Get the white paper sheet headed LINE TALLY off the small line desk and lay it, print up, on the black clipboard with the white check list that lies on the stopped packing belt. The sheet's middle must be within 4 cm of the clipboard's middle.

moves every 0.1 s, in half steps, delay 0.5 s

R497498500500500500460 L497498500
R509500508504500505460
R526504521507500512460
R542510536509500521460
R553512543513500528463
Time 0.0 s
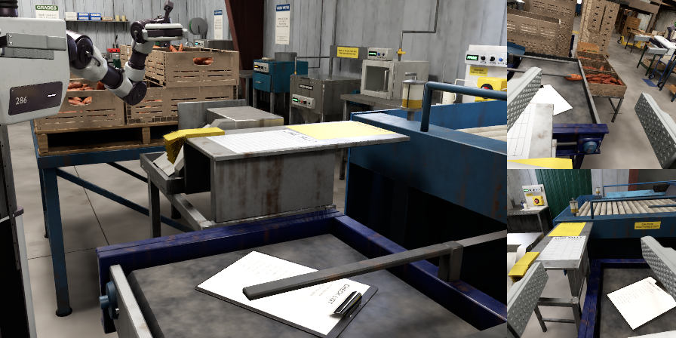C516 R415514478584507554554482418104e317558438 L440508612523507403403503478104e390556694

R557512545515502529500
R551512541513502528500e542422473 L497500502
R545510536512502526500
R548510536514502525500
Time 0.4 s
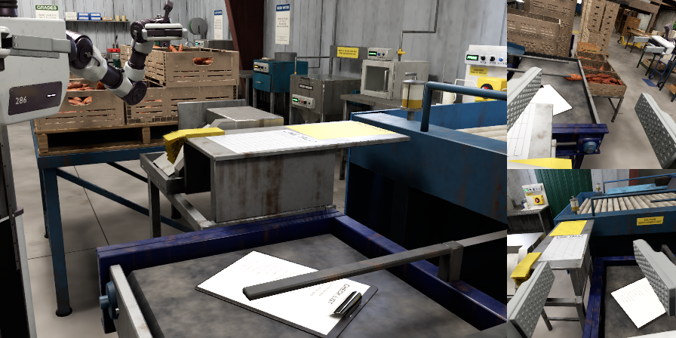C516 R418514481584511554555488417082e318555437 L440508611523507403403503478104e390556694

R557514545515502529500
R566516553515502533500
R569514558515502536500
R566514558515502536500
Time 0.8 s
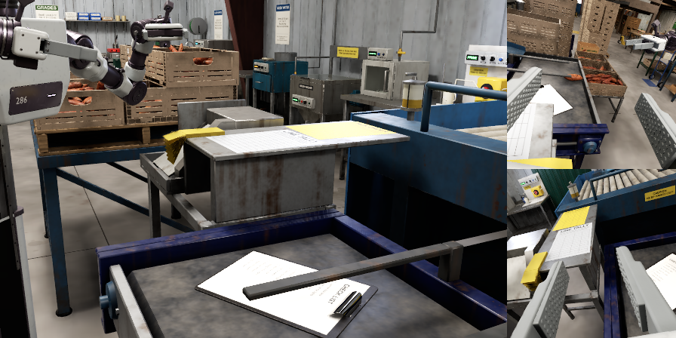C516 R430517489581522555555506417050e323538430 L440508612523507403403503477104e390556694

R562514558517502535500e615472533
R560516560517502535500e598460533
R560518562517502535500e591458537
R560518565517502535500e583460540
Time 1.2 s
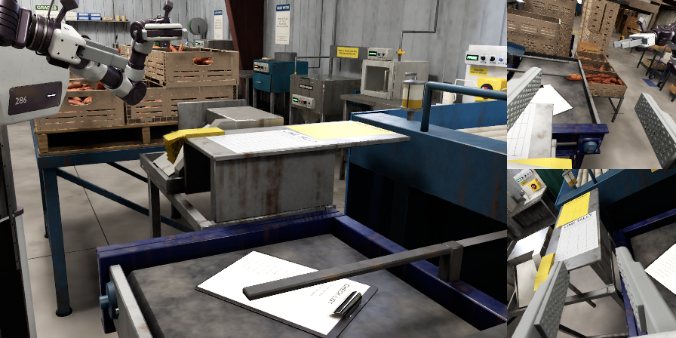C516 R442520498576533556550527418050e347535430 L440508611523507403403503477104e390556694

R559522571517502535500e584466547
R557524575517504535500
R552528581517504535500 L497498500
R551528587518502534500
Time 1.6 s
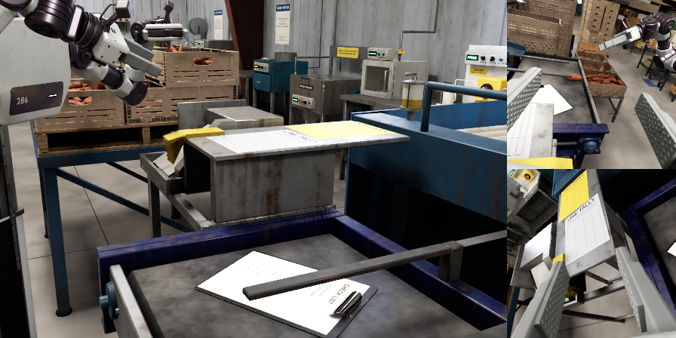C516 R456524510566545560540547421050e371530436 L440508612523507403403503477104e390556694

R547530592518502534500
R546532593518502534500e567486572
R544532594518502534500e560484575
R544532594517504532500e561492584
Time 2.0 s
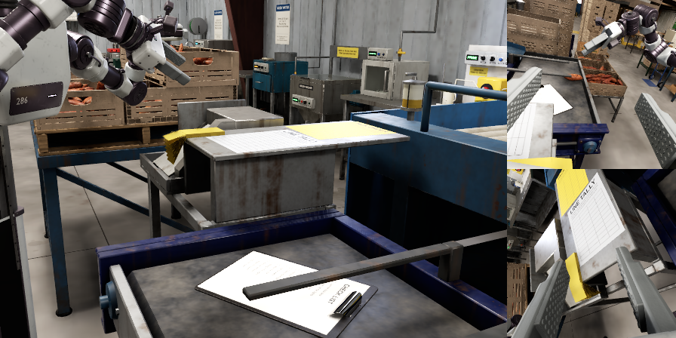C516 R468529525555553565524565427050e388523446 L440509612523507403403503477104e390556694

R541532594517504532500
R539530588516502531500
R531524570514502525500
R518514547509502516500
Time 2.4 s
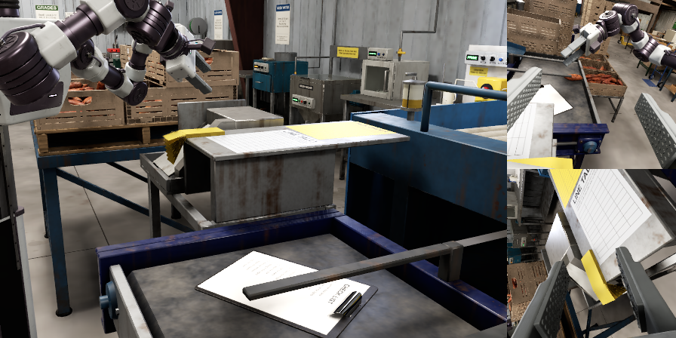C516 R479535544542557571505577436050e403521460 L440508612523507403403503477104e390556694

R506504521
R500498503501500502500
hold
hold
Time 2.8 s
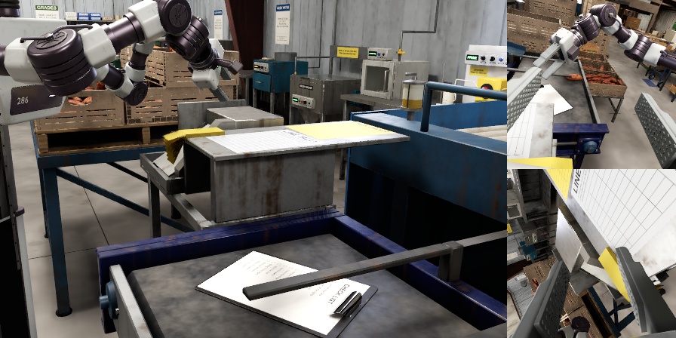C516 R488542563530557577486582445050e415519478 L440509612523507403403503477104e390556694

hold
hold
R494498499
R492496499
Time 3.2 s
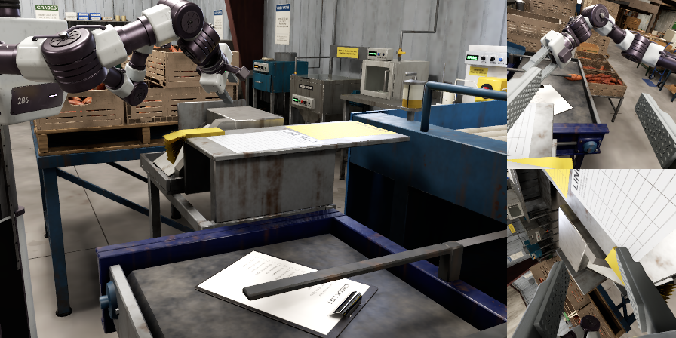C516 R490543568527556578481583447050e418519485 L440508612523507403403503478104e390556694

hold
hold
hold
hold
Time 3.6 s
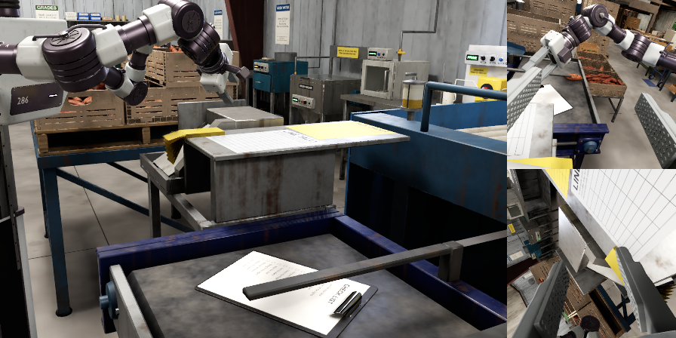C516 R490544568527556578481583447050e418519486 L440509612523507403403503478104e390556694

R500518507
R502542516
R505566524
R508576527
R509580528
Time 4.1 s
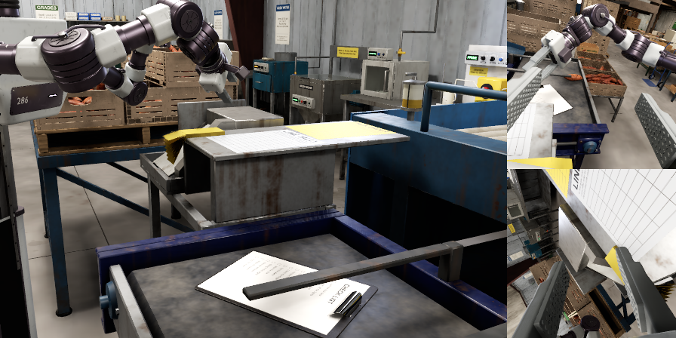C516 R490543568527556578481583447050e418519485 L440508612523507403403503478104e390556694

R507580530
R505570526
R503560520
R500546510
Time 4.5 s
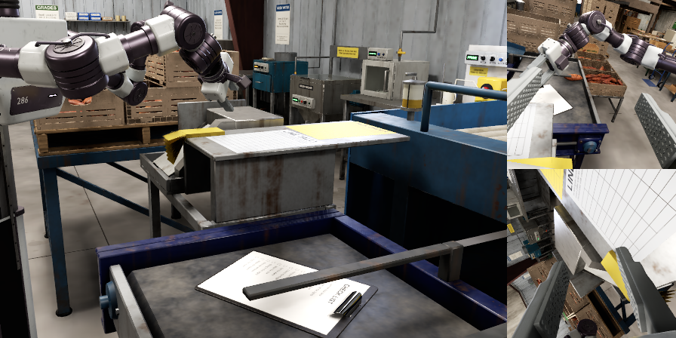C516 R491551571527556578481583447050e418523488 L440508612523507403403503478104e390556694

R496538498
R488520481
R481514462
R476512443
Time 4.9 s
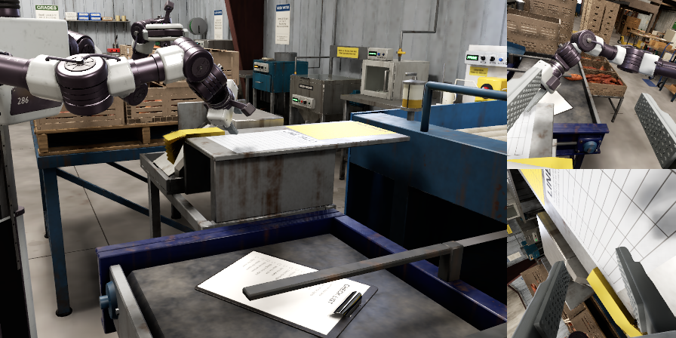C516 R493567577527556578481583447050e419532493 L440509612523507403403503478104e390556694

R474512432
R472512431
R471512432
R474512439
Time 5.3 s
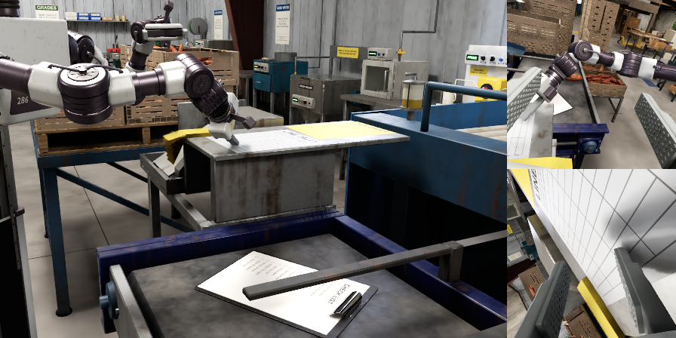C516 R494574578527555579482583448047e419536494 L440508612523507403403503478104e390556694

R476510448
R481496462501502502500
R487480470506504498487
R490476467511506494500
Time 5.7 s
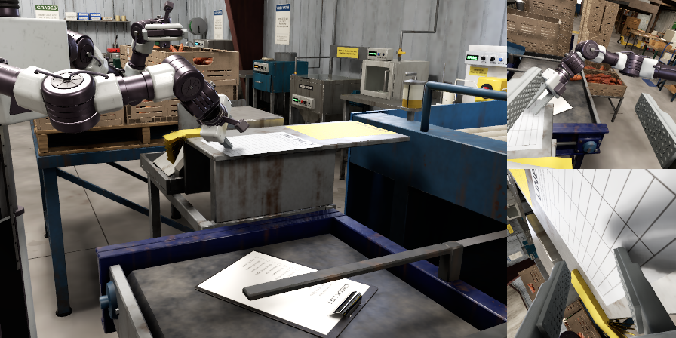C516 R489574567528555579482584448046e415539483 L440509612523507403403503478104e390556694

R490480457518508491500
R489490446524510489500
R490492437528510487500
R490490434529512485500
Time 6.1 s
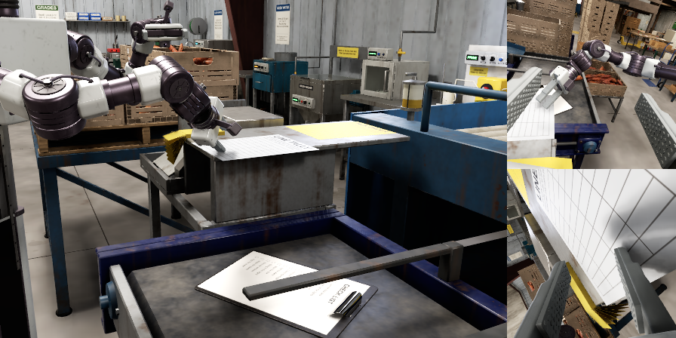C516 R486573557528555579482584448048e410540475 L440509612523507403403503478104e390556694

R490490434529512485500
R490492434528512487500
R492498440528510487500
R494524462528510487500
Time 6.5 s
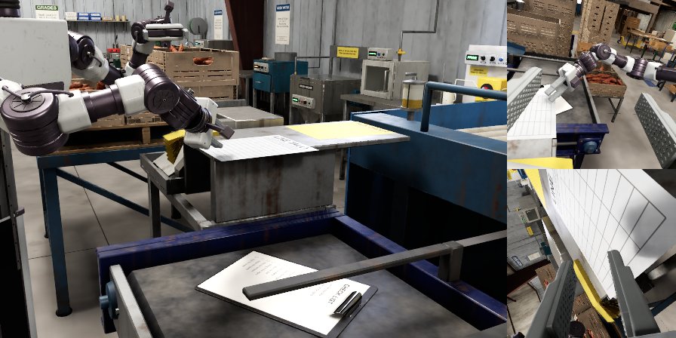C516 R484570549535544583484590459034e402547466 L440508612523507403403503478104e390556694

R495552481526510488500
R495560494521508491500
R496544498517506492500
R497526500509504496500
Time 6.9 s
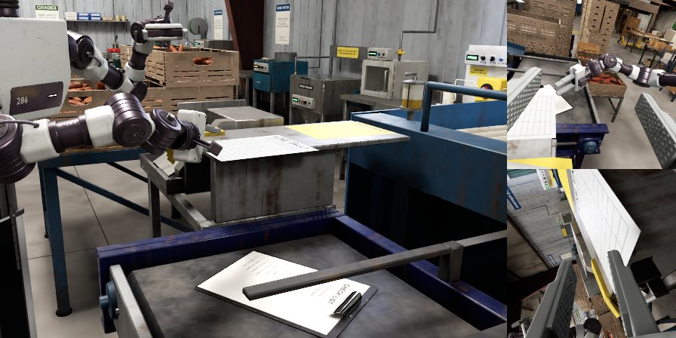C516 R483569536545523586491597479034e390558459 L440508612523507403403503478104e390556694

hold
hold
hold
hold
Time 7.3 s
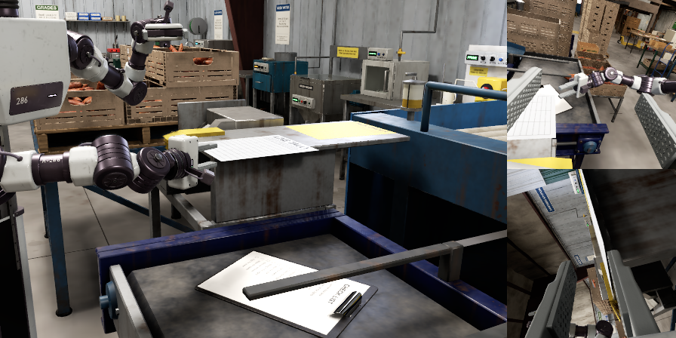C516 R482577531552505585498600496034e382569460 L440508612523507403403503478104e390556694

R508498517
R518498534
R526498548
R526498548500502500500
R525496546
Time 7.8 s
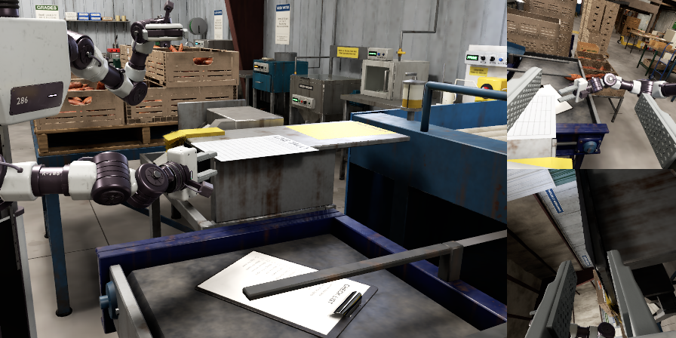C516 R482580531553500585500600500034e380573462 L440508612523507403403503478104e390556694

R519498538
R510498520
hold
hold
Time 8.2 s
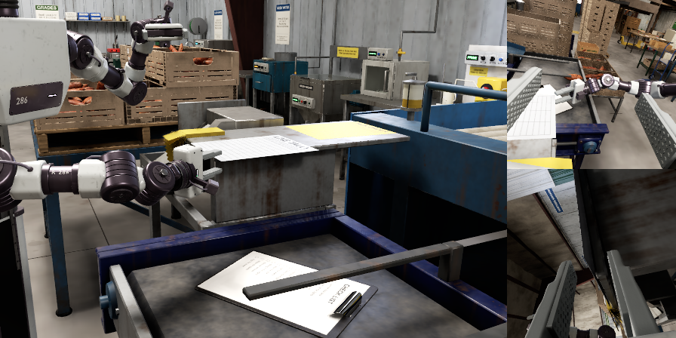C516 R486580537553500585499600500034e384573466 L440508612523507403403503478104e390556694

R496496498500500500466
hold
hold
hold
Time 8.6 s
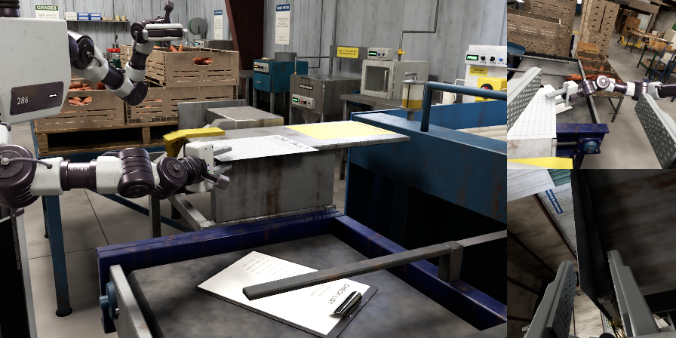C516 R491580545554500584499600500034e389573471 L440509612523507403403503478104e390556694

hold
hold
hold
R496502498500500500500
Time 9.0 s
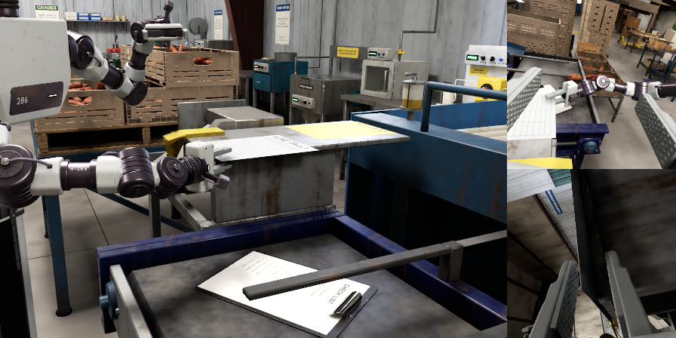C516 R491580544554501584499600500025e389573471 L440508612523507403403503478104e390556694

hold
hold
R496476495498502501500
R500448490497504502500
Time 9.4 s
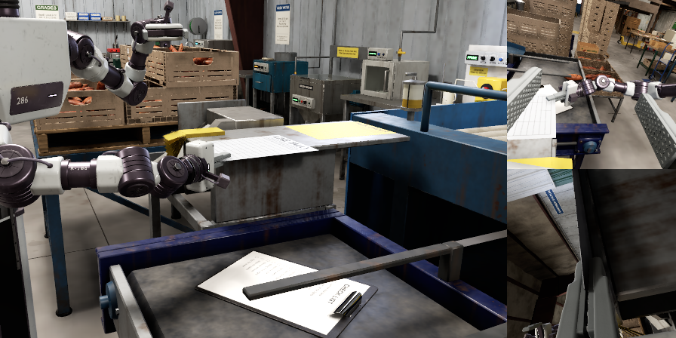C516 R491580545554500584500600500000e389573471 L440508612523507403403503478104e390556694

R510418477498508504500
R520406467498512504500
R530400460498514504500
R536400452498518504500
R537410439499524506500
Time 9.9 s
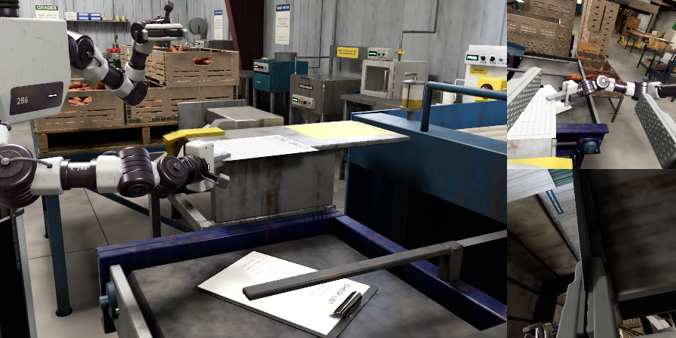C516 R491579544554500584499600500000e389573471 L440509612523507403403503478104e390556694

R534420426500530507500
R526446415500534507500
R518472411499538508500
R512492410500540507500
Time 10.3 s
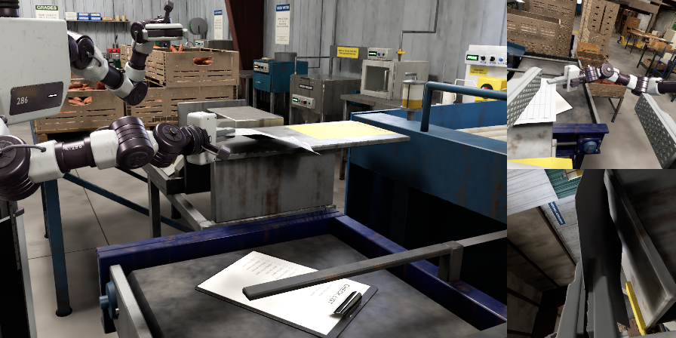C516 R495561539560504580496600498000e391566466 L440508612523507403403503478104e390556694

R509498410502540509500
R507502410502538509500
R507500410500538507500
R505506411499540508500
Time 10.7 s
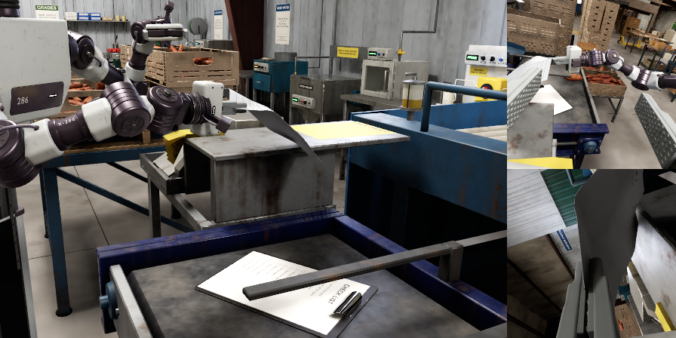C516 R502546525574508567491600499000e391559461 L440509612523507403403503478104e390556694

R503516412500540510500
R500536417502538513500
R498560421507536515500
R497584430508532517500
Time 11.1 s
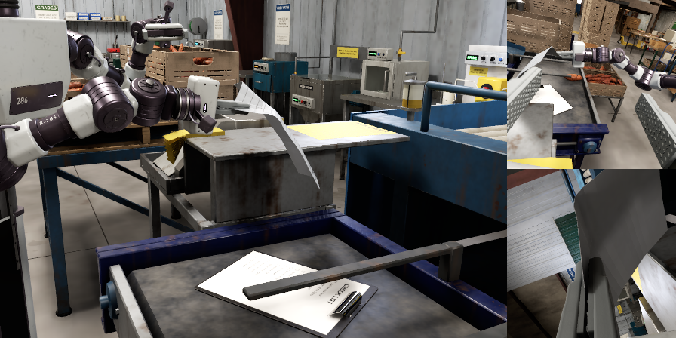C516 R505545507589512544485599503000e386560457 L440508612523507403403503478104e390556694

R495598441509528518500
R493586458508524517500
R493564468507518512500
R495532484
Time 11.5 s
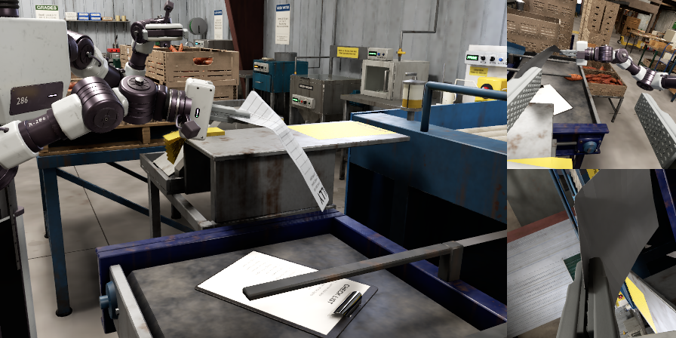C516 R506549489596519519479597508000e383561455 L440508612523507403403503478104e390556694

R495510494
hold
R496498498500500500500
hold
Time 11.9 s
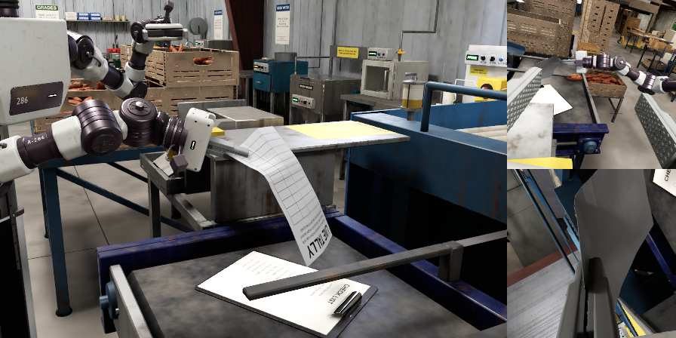C516 R506566477595530501470594518000e380566457 L440508612523507403403503478104e390556694

R496512501
R492536503
R485564507
R476582511501500502500
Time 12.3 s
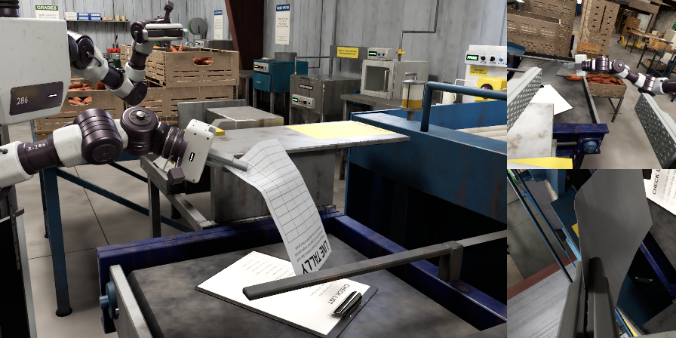C516 R506571475594533498468593521000e379568457 L440508612523507403403503478104e390556694

R462590516504502505500
R449586522506500508500
R443584521506500511500
R446586518508500514500
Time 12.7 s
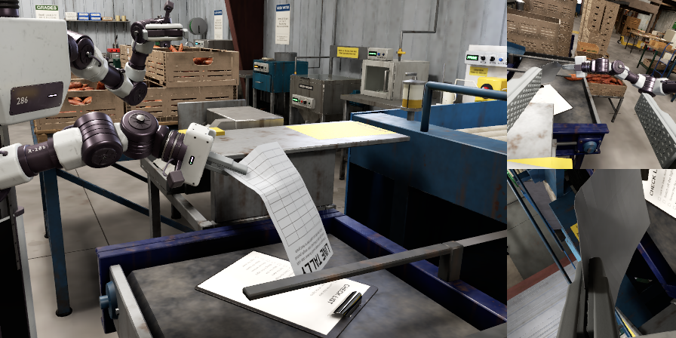C516 R505574476594533498468592521000e378569458 L440509612523507403403503478104e390556694

R458584511510500513500
R474586502511500514500
R488580494508500514500
R496572491507500512500
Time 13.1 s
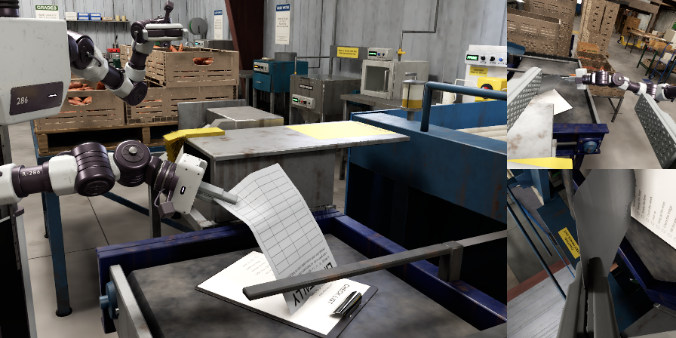C516 R499591479593536498465591523000e371577460 L440508612523507403403503478104e390556694

R498562491507500510500
R500552490506500508500
R500536493505500506500
hold
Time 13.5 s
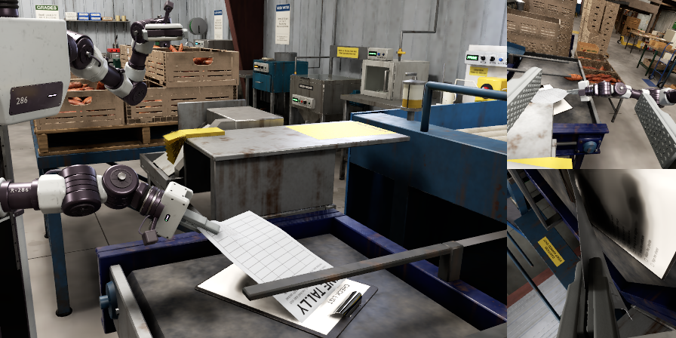C516 R491609481590545501457586528000e365582461 L440508612523507403403503478104e390556694

hold
hold
hold
hold
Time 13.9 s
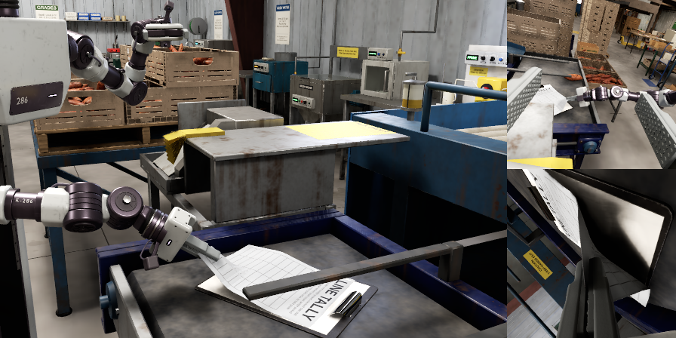C516 R491622480586551503451581533000e366583464 L440509612523507403403503478104e390556694

R499498496
hold
hold
hold
R497498500500500500518
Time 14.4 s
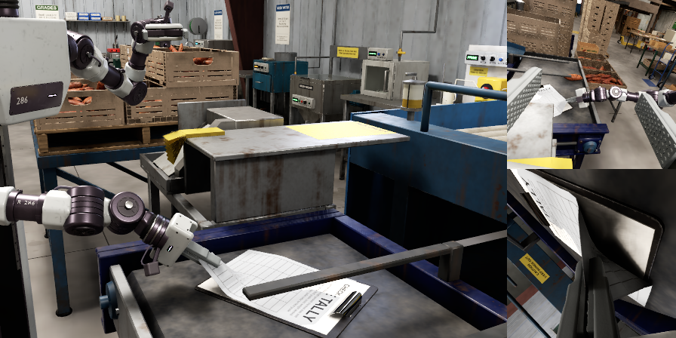C516 R491624479585552504450580533000e367583464 L440508612523507403403503478104e390556694

hold
hold
hold
hold
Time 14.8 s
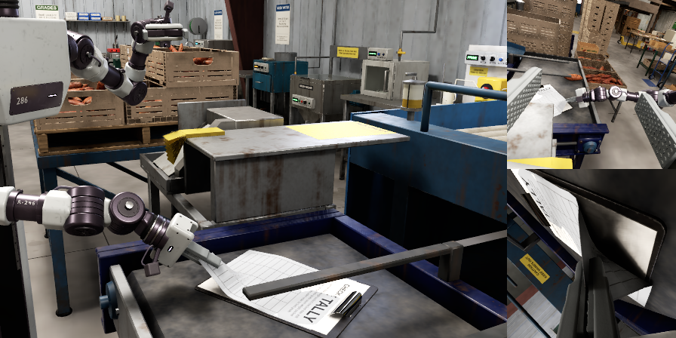C516 R491624479585552504450580533000e367583464 L440509612523507403403503478104e390556694

hold
R486498501
R468498507
R448496512
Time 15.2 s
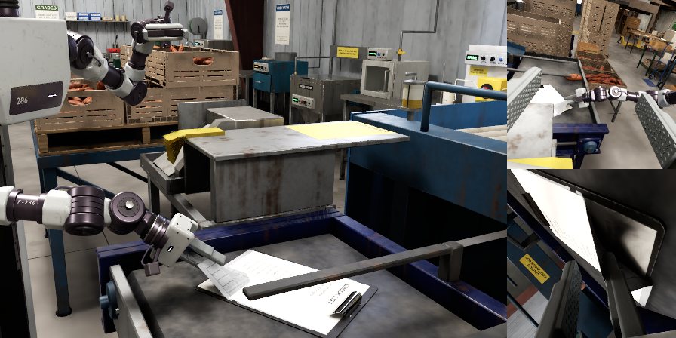C516 R491624479585552504450580533024e367583464 L440508612523507403403503478104e390556694

R440490513
R447470513
R466438508
R481414505500500500540
R488406501500500500540
